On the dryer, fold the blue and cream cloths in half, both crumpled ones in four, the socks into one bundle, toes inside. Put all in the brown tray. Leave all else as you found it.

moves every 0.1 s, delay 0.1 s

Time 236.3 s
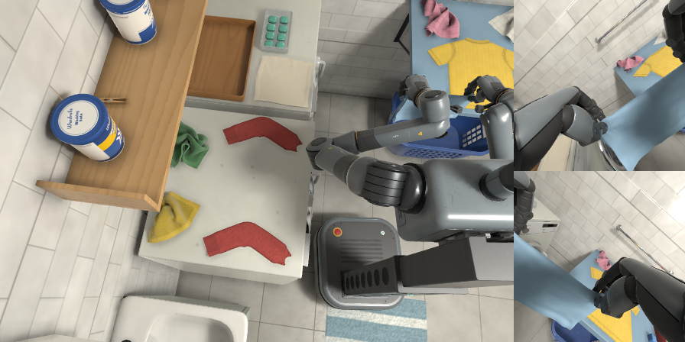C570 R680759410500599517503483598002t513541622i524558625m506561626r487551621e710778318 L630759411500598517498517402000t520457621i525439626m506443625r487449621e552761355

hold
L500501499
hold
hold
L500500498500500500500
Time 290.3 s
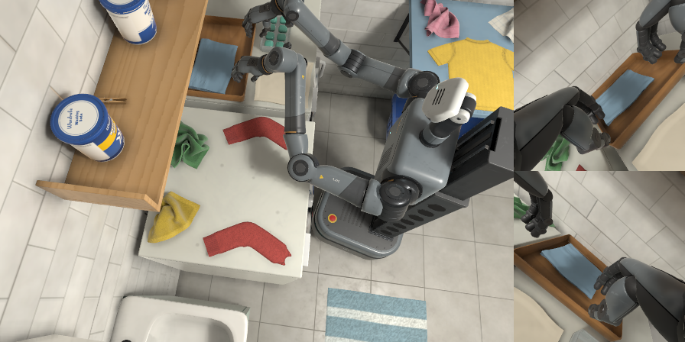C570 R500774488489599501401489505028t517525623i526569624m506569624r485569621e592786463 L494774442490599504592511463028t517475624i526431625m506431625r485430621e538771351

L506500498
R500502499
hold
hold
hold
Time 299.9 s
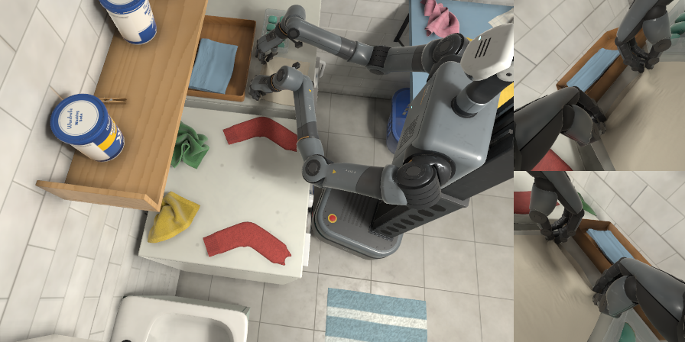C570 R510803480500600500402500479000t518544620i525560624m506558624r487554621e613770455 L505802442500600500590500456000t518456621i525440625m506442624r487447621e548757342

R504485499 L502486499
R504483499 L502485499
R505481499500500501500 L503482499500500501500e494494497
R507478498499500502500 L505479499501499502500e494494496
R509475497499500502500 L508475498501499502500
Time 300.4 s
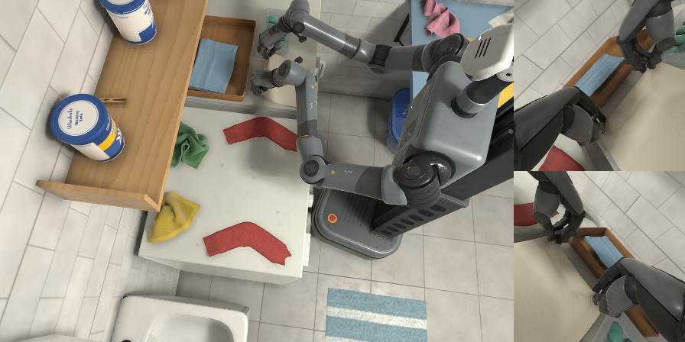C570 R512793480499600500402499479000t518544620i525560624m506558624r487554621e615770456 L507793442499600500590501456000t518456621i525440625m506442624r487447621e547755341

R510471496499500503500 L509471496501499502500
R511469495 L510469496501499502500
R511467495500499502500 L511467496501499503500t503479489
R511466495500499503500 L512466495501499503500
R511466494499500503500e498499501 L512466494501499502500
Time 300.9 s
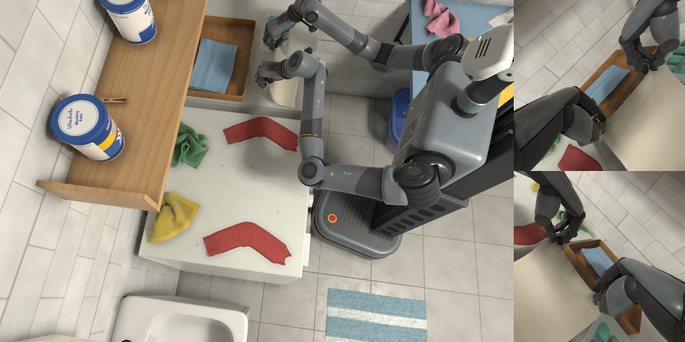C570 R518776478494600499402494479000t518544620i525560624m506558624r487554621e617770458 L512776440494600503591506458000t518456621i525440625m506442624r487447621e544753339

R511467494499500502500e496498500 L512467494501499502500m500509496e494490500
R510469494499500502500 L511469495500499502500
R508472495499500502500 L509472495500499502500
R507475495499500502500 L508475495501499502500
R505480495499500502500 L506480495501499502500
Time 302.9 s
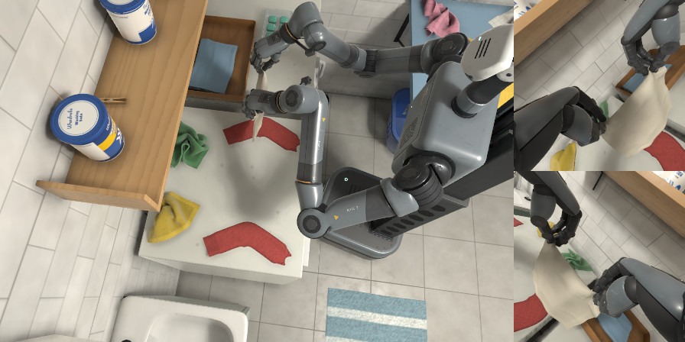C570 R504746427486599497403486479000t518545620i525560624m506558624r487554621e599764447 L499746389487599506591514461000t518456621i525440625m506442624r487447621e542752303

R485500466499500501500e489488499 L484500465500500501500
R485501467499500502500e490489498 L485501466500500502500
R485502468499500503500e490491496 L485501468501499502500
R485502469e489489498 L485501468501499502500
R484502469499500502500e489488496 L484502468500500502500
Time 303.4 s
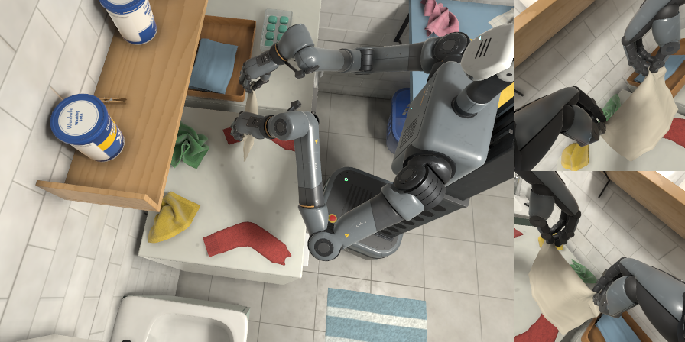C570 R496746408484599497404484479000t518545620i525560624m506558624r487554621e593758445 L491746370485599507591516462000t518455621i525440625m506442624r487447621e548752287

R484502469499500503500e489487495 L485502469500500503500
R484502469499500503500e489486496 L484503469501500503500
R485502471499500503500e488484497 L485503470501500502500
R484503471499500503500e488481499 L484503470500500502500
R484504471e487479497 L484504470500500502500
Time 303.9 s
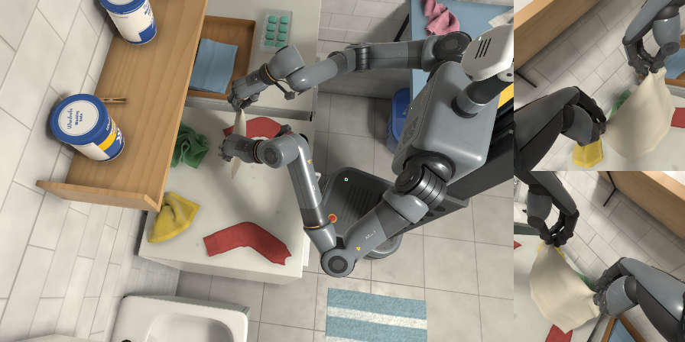C570 R487747392480598496404479479000t518545620i525560624m506558624r487554621e586750443 L482747353481598508590521462000t518455621i525440625m506442624r487447621e556753277

R484504472499500502500e488481493 L484505471501500502500
R484504471499499503500e488480492 L483505471501500503500
R483505471499500503500e488477493 L483506471
R484506475499500503500e489478492 L485506474501499502500
R490504485e493486494 L491504484
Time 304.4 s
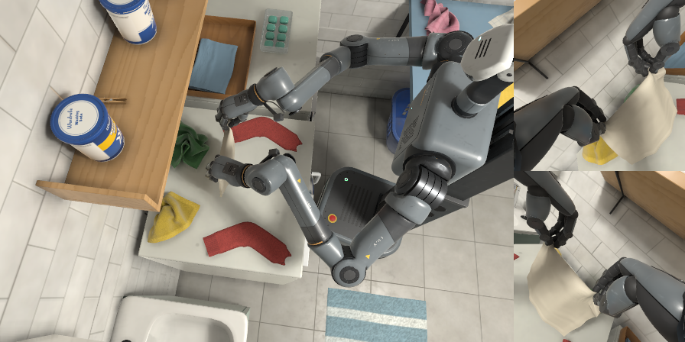C570 R477749376476597495405475480000t518545620i525560624m506558624r487554621e579738440 L472749338477597510589525462000t518455621i525440625m506442624r487447621e562753270

L497502495500500501500
hold
L501500501
hold
hold
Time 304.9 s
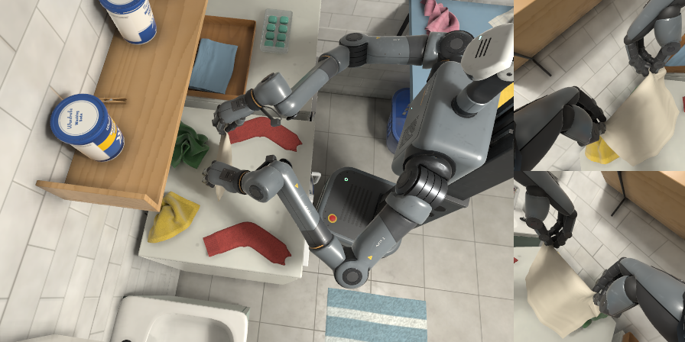C570 R476750374475597495406474479000t518545620i525560624m506558624r487554621e578735439 L471750335476597510589526462000t518455621i525440625m506442624r487447621e564754269

hold
hold
hold
hold
hold
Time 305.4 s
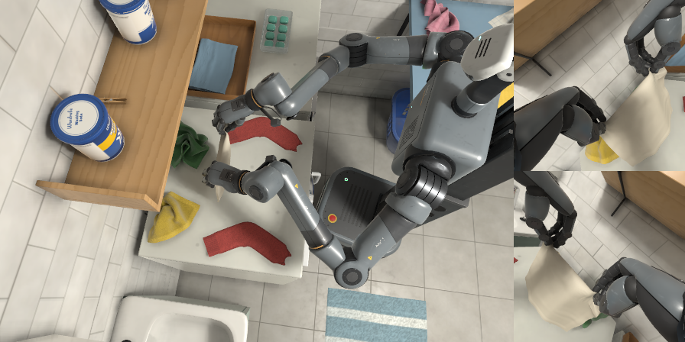C570 R476750374475597495406474479000t518545620i525560624m506558624r487554621e578735439 L471750335476597510589526462000t518455621i525440625m506442624r487447621e564754269

hold
hold
hold
hold
hold
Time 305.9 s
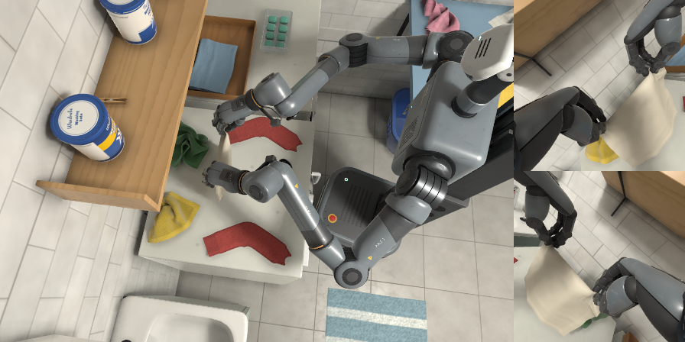C570 R476750374475597495406474479000t518545620i525560624m506558624r487554621e578735439 L471750335476597510589526462000t518455621i525440625m506442624r487447621e564754269

hold
hold
hold
hold
hold
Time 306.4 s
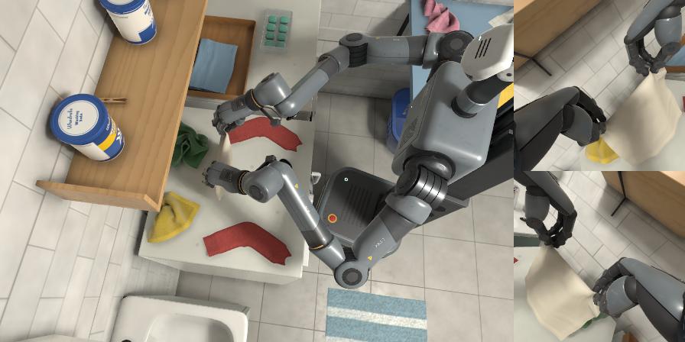C570 R476750374475597495406474479000t518545620i525560624m506558624r487554621e578735439 L471750335476597510589526462000t518455621i525440625m506442624r487447621e564754269

R501503500 L501503500
R502513499 L503513500
R504523499 L505523500
R507527499 L506527499
R508525499 L507525499
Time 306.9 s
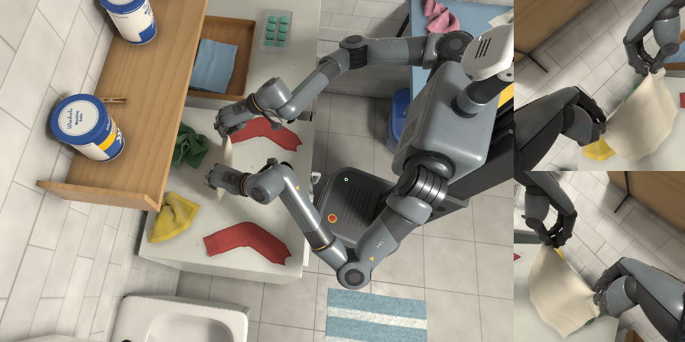C570 R477756373475597495406474479000t518545620i525560624m506558624r487554621e579738439 L472756335476597510589526463000t518455621i525440625m506442624r487447621e566756269

R509523499 L509522499
R510519499 L510519499
R511516499 L512517499
R513514499 L513514499
R515512498 L515512498
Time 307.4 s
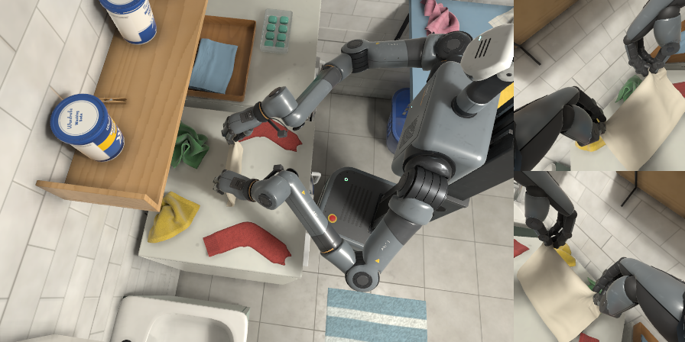C570 R482766373474596494406474479000t518545620i525560624m506558624r487554621e583745441 L477766334476597510589526463000t518455621i525440625m506442624r487447621e574761267

R516512498e507507508 L516511498
R516511498500500499500 L516510498
R516510498 L516510498
R515511498500500499500 L516511498499500499500
R515511498501500498500 L515511498499501498500
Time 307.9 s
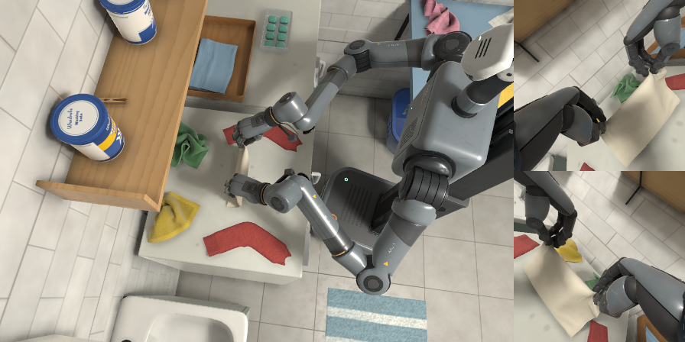C570 R491772371475597494406474480000t518545620i525560624m506558624r487554621e587750444 L486772333476597510589526463000t518455621i525440625m506442624r487447621e583764265

R514511498 L514511498499500497500
R514511498500500498500 L514510499499500498500
R514511498500500497500 L514511499499500498500
R514510499 L514511499499500498500
R513510498501500498500 L514511498499500498500
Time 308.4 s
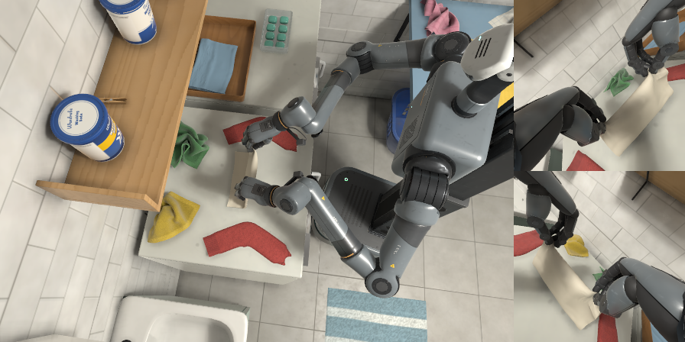C570 R499777370479598495405478480000t518545620i525560624m506558624r487554621e590754446 L493777332480598508590522462000t518455621i525440625m506442624r487447621e590764263

R513511498501500498500 L514510498499500498500
R514511498501500498500 L513510498499500498500e510498495
R514510498500500498500 L513511499500500498500e510497495
R513510498500500498500t503520490 L513510499500500498500e511499497
R512510499501500498500 L513510498499500498500
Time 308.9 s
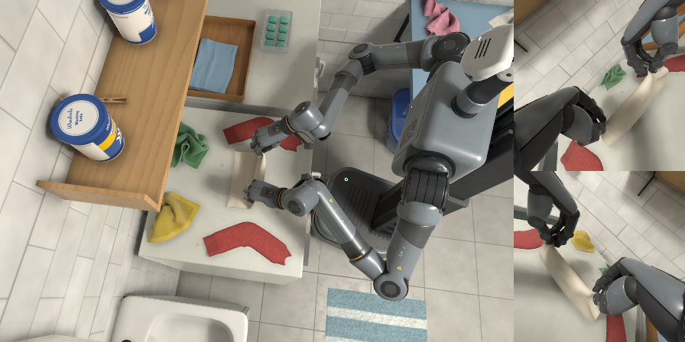C570 R506782369482598496404481480000t518545620i525560624m506558624r487554621e593758447 L501782331483598507591518462000t518455621i525440625m506442624r487447621e596764261

R513510498501500497500 L513510498499500498500
R513511498 L513510499499500498500
R512510498500500498500e504502504 L513510499499500498500
R511509499500500498500 L511509499499500498500
R507506499 L507506499
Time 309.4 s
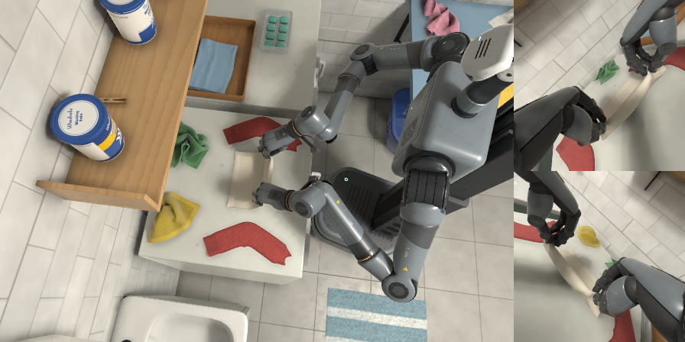C570 R513787369486599497403485480000t518545620i525560624m506558624r487554621e596760448 L508787330487599506591515462000t518455621i525440625m506442624r487447621e602764260

R503503499
hold
hold
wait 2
R494501500500500499500 L494502501500500499500
R487503501501500498500 L488503501499500498500
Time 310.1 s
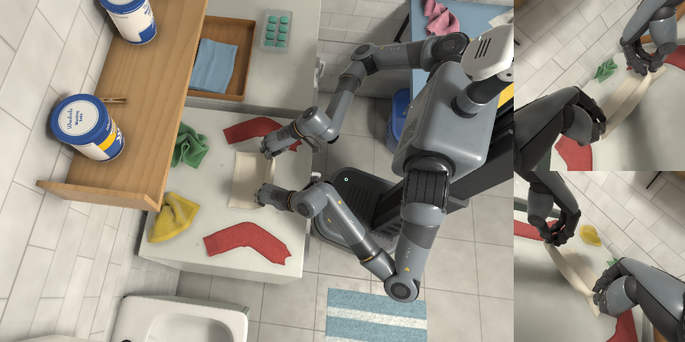C570 R514788368486599497403486479000t518545620i525560624m506558624r487554621e597760448 L509788330487599505591514462000t518455621i525440625m506442624r487447621e604764260

R484504501501500498500 L485503501499500498500
R484504501500500498500 L485504500499500498500
R486504501500500498500 L486504501499500498500
R487503501500500498500 L488504501499500498500
R487504501500500498500 L488504500499500498500
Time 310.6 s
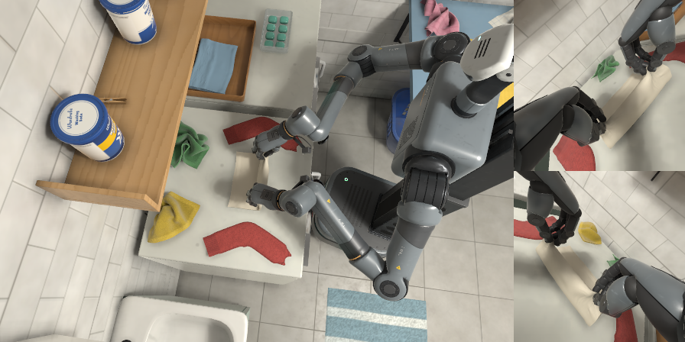C570 R507790369490600498403490479000t518545620i525560624m506558624r487554621e593758445 L502789330491600504592510461000t518456621i525440624m506442624r487447621e595764261

R487505501501500498500 L487504500499500498500
R488505501501500498500 L488504501
R489505501500500498500 L489505501500500498500
R489505501500500498500 L490505500
R489505501 L490505500499500499500
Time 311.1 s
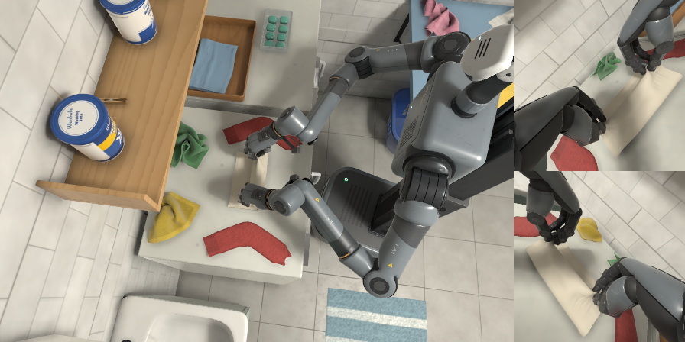C570 R500792369495600499402495479000t518545620i525560624m506558624r487554621e589755441 L496791331495600502592505461000t518456621i525440624m506442624r487447621e588764263

R490506501 L490506501
R490507501500500499500 L490507500499500499500
R490507501 L491507500
R491507501501500499500 L491507500500500499500
R492508501 L492508501500500499500
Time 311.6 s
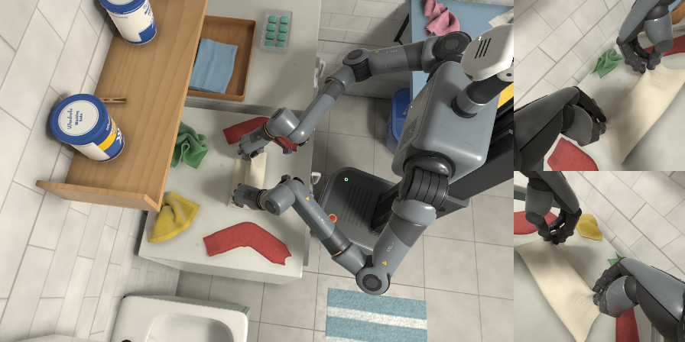C570 R494795370497600499402497479000t518545620i525560624m506558624r487554621e586753437 L490794331497600501592503461000t518456621i525440624m506442624r487447621e583764265

R491508501500500499500 L492508500
R491509501 L492508500499500499500
R492509501500500499500 L493509500
R493510501 L493509500
R494509501 L493508500500500499500
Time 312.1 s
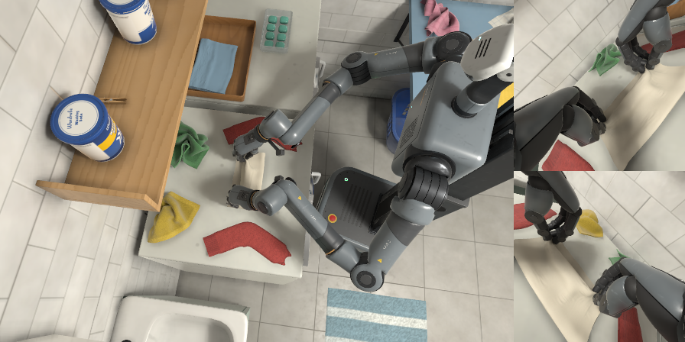C570 R490799370499600500402499479000t518545620i525560624m506558624r487554621e585752433 L486798331499600500592501461000t518456621i525441624m506442624r487447621e580765267

L496506500
R499502501
hold
hold
R500501500t502518492i499484494m500493497 Lt503479490
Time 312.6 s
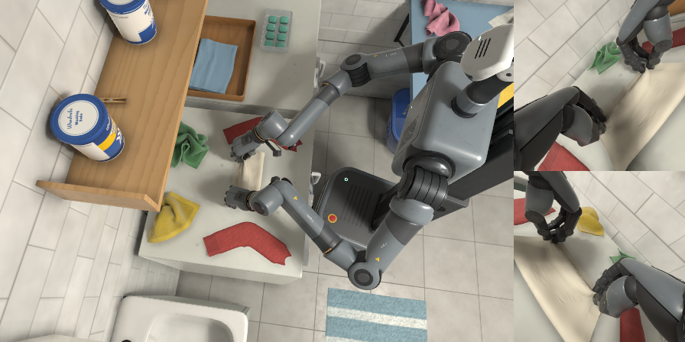C570 R488801370500600500402499479000t518545620i525560624m506558624r487554621e584752432 L484800332500600500592500461000t518456621i525441624m506442624r487447621e578765268

R500501500500500499500t501513495i499487496m500495498 Lt502485494i499514495m500507497r500499500
R499501500t501510496i499489496 L499501500t500500499i500505498m500501499r500495500
Rt501505498i499491497m500497499r500501500 Lt499510502i500499500m500498500r499493500
Rt500496501i500497499m500500499r500505500 Lt499512503m500497500
Rt499490503i500501500m500502501r499507500 Lt499511503
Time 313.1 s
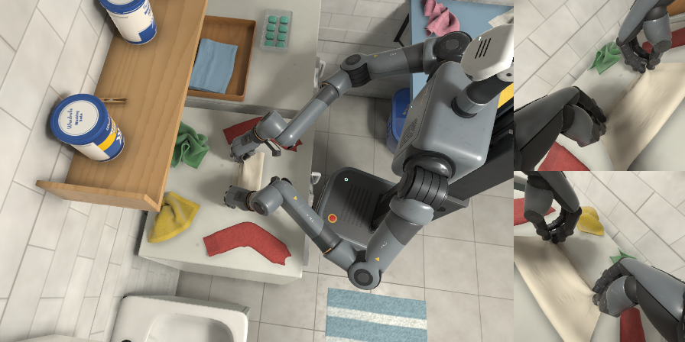C570 R488801370500600500402500479000t518544621i525560625m506558624r487554621e584752431 L484800332500600500592500461001t517459621i525441624m506442624r487443621e578765269

Rt499489503m500503501 Lt500505501
Rt499490502 Lt500501500r500499500
R500501500t500495501i500502500m500502500r500502500 Lt500501500i500497500m500498500r500497500
Rt500497500i500503500m500503500r500503500 L500500500
R500500500
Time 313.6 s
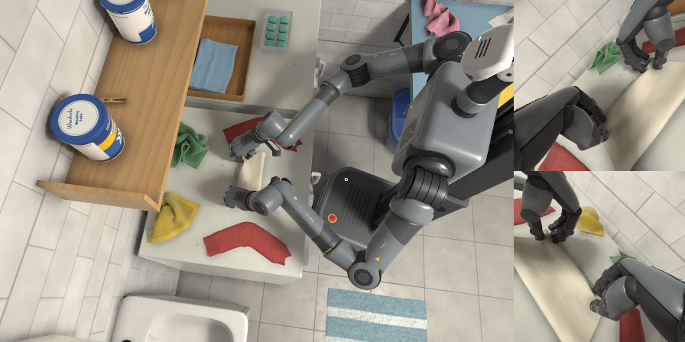C570 R488801370500600500402500479013t517532624i525561625m506561625r486561621e584752431 L484800331500600500592500461013t517468624i525439624m506439624r486439621e578765268

Lt500501500
Rt500499500i500501500m500502500r500501500 Lt500503500i500498500m500498500r500498500
Rt500497500i500503500m500503500r500503500 Li500497500m500497500r500497500
L499500500i500498500
hold
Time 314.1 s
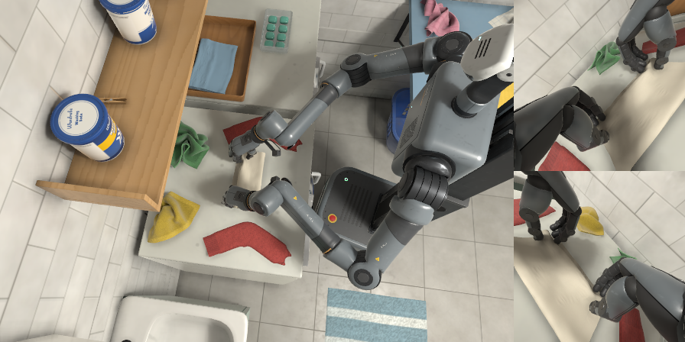C570 R488801370500600500402500479018t517530624i525564625m506564625r486564621e584752431 L484800331500600500592500461019t516471624i525435624m506436624r486436621e578765268

R500500500t500498500i500501500m500501500r500501500 Lt500502500i500498500m500498500r500498500
Rt500497500i500502500m500503500r500502500 Lt500503500i500497500m500497500r500497500
R500500500t500498500m500502500 L501500500i500498500m500498500r500498500
R500500500t500496500i500505500m500504500r500505500 Lt500505500i500496500m500496500r500496500
R500499500 L500499500
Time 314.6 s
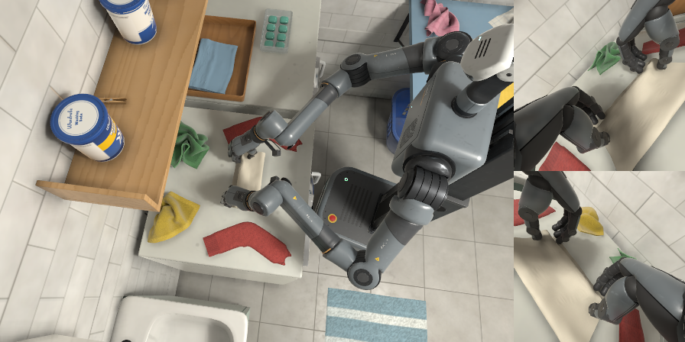C570 R488801370500600500402500479025t517526624i525567625m506568625r486568621e584751431 L484800331500600500592500461025t516474624i525432624m506432624r486432621e578765268

R500496500 L500497500
R501493501 L501493500
R502489501 L502490500
R502487501e498494506 L502489500
R502489501e498494507 L502489500
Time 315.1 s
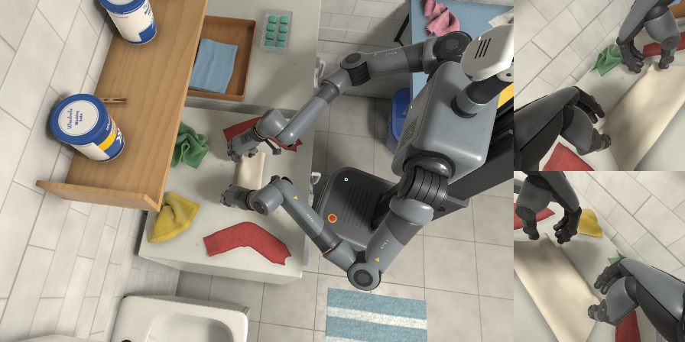C570 R488797370500600500402500479032t516523624i526571625m506571625r485572621e583751432 L484797331500600500592500461032t516478624i526429625m506429624r485429621e578764268

R503492502 L503492500
R505495501500502500500 L504496500
R506498501500504500500 L505498500500499500500
R508500501500504500500 L507499499
R509500502500505500500 L509500499
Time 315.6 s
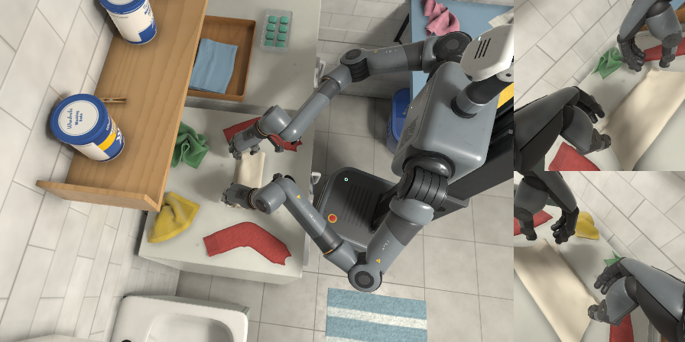C570 R490793371500600500402500482032t516523624i526571625m506571625r485572621e583750435 L486793331500600500592500461032t516478624i526429625m506429624r485429621e578763267

R511500502500505500500 L511500499
R512501501500504500500 L512500499500499500500
R513501501501504500500 L513500499
R514501502501504499500 L514502498
R509501501500503499500 L509501499
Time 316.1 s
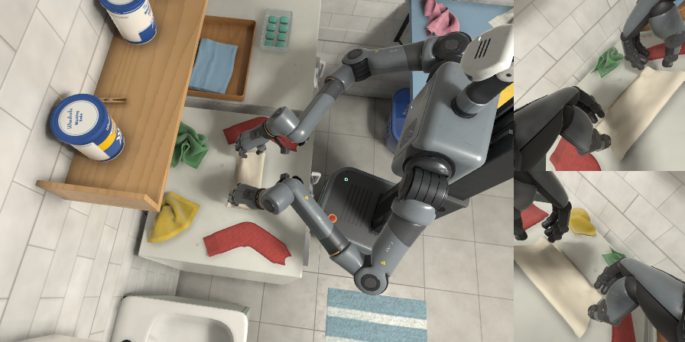C570 R496792372500600500400500490032t516523624i526571625m506571625r485572621e586753438 L492792330500600500593500463032t516478624i526429625m506429624r485429621e583764265

hold
hold
hold
hold
R501505500 L501506500
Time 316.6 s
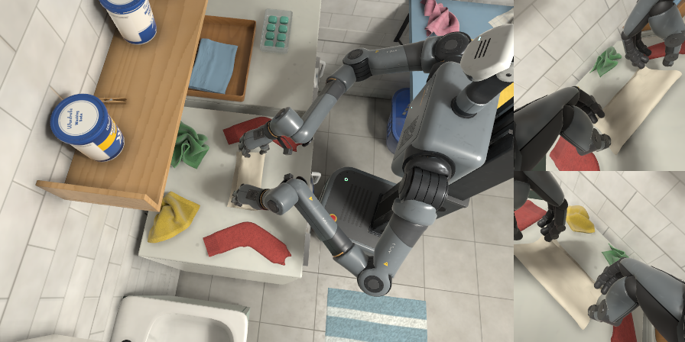C570 R498792372500600500400500493032t516523624i526571625m506571625r485572621e587754438 L494792330500600500593500462032t516478624i526429625m506429624r485429621e584764264

R501510500 L501511500
R501513500 L501513501
R500513499 L501512501
R500514499 L501512501
R501513500 L501512501
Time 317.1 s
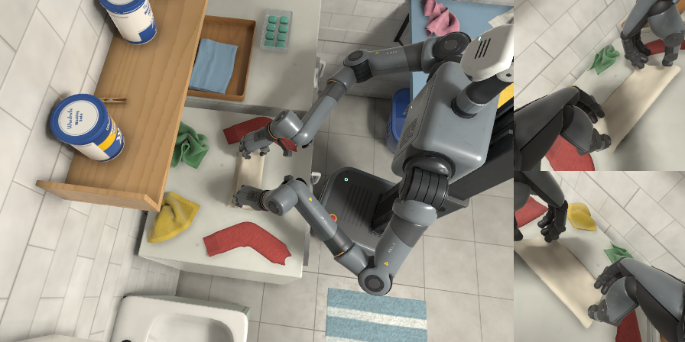C570 R498797372500600500400500493032t516523624i526571625m506571625r485572621e588755438 L494797330500600500593500462032t516478624i526429625m506429624r485429621e586765265

R501512500 L501512501
R501512500 L501512501
R501513500 L501513501
R500512500 L501512501
R500508500 L501507500
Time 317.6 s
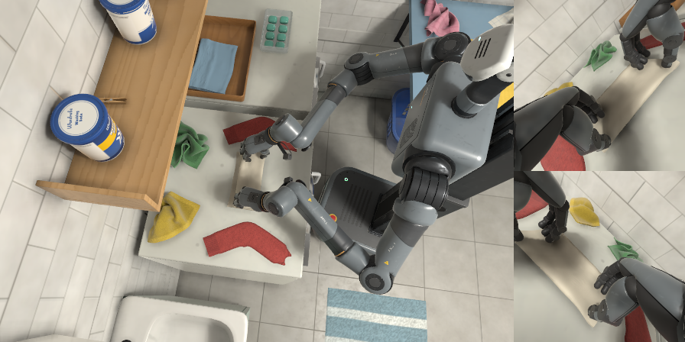C570 R499803372500600500400500493032t516523624i526571625m506571625r485572621e589758437 L495803331500600500593500463032t516478624i526429625m506429624r485429621e587767266

Rm500501500 L501504500
L500504500499500499500
Rt501499500
Rm500501500 Lt501500499
Rt501503500i500497500m500498500r500497500 Lt501496499i500502500m500502500r500503500
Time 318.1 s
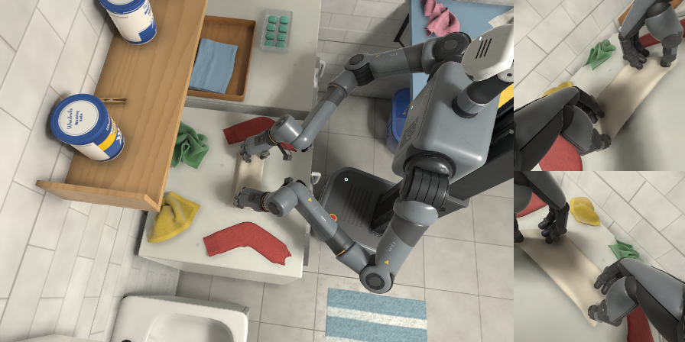C570 R499804372500600500400500493032t516523624i526571625m506571624r485572621e589758436 L495804331500600500593500463032t516478624i526429624m506429624r485429621e587767266

Rt501506499m500499500r501494500 Lt501493499m500501500r500505500
R500504501t502518496i499491498m500495499 Lt501482496i499508498m500504499
Rt503528491i499485496m500492498r500496500 Lt502473492i499513496m500506498
R500504501t503527490i499484495m500491497r500497500 Lt503474490i499515496m500507498r500502500
Ri499488496m500493498r500496500 Li499511497m500506499r500502500
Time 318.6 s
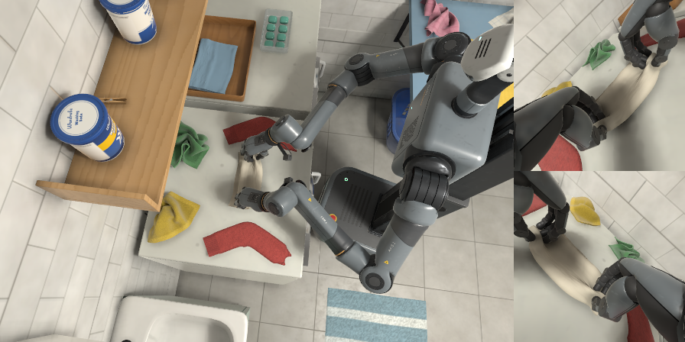C570 R499804372500600500400500493005t518542619i525562623m506564623r486565621e589758437 L495804331500600500593500463005t518458619i525437622m506434623r486434621e587767266

Rt501513495i499488497m500494499r500496500 Lt502487494i499511497m500506499r500503500
Ri499488496m500494499 Lt502487495m500506499r500503500
Rt501514494i499486496m500493499r500497500 Lt502486494i499512496m500507498r500503500
Rt502515493i499485495m500492498r500497500 Lt502485493i499513496m500507498r500503500
Rt502516493r500497500 Lt502485493i499514496m500507498r500503500
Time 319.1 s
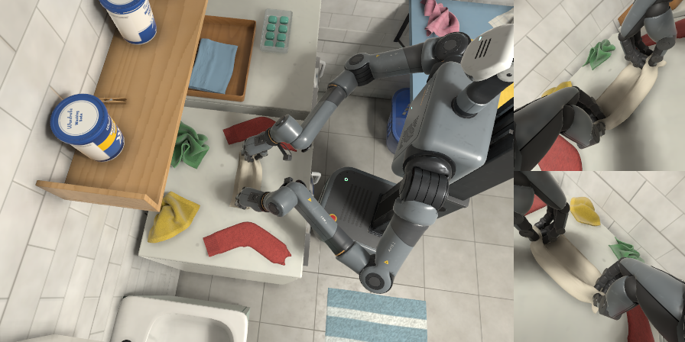C570 R499804371500600500400500493001t518544619i525562624m506562623r486560621e589758436 L495804331500600500593500463002t518455619i525438623m506437623r486438621e587767266

Ri499485495m500492498r500497500 Lt502484493m500507498
Rm500492497 Lm500507498
Rt502517492i499484494m500491497 Lt502483492i499514495m500508498r500501500
Rt502518492r500499500 Li499515495r500502500
Ri499484494r500499500 Lt502482492
Ri499483494 Lm500508497
Rm500491497r500499500 Li499516495r500501500
Rt502519491r500499500 Lt503481491i499516494m500509497r500501500
Rm500490496
Ri499482493r500499500 Li499517494r500501500
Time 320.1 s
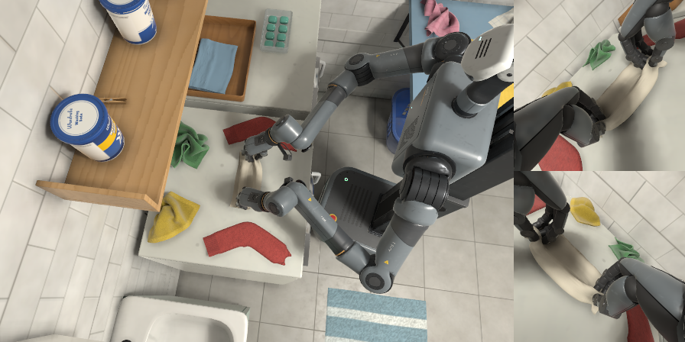C570 R499804371500600500400500493001t518544620i525561625m506561624r487555621e589758436 L495804331500600500593500463001t518456620i525439624m506438624r487443621e587767266

Lr500501500
R500503501 L500503499m500509496
R500499501 L499499499t503480490r500501500
R500494501 L498494499m500510496
R499490501e497493504 L497490500
R499488501 L497487500t503479490
R500487500 L497486500i499517493r500501500
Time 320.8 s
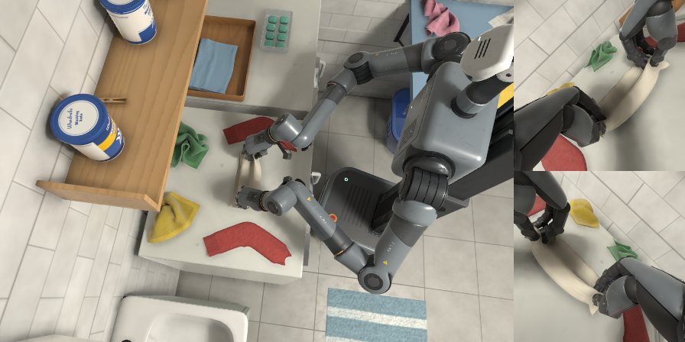C570 R498801372500600500400500493000t518544620i525561625m506561624r487555621e589757437 L494801331500600500593500462000t518456620i525439625m506439624r487444621e586766266

R499486501 L497486501
R499484502500500502500 L497484502501500502500
R500482503500500504500 L498482503502500504500
R500479505500500505500 L499479505502500504500
R500477507499500505500 L500477507502500504500
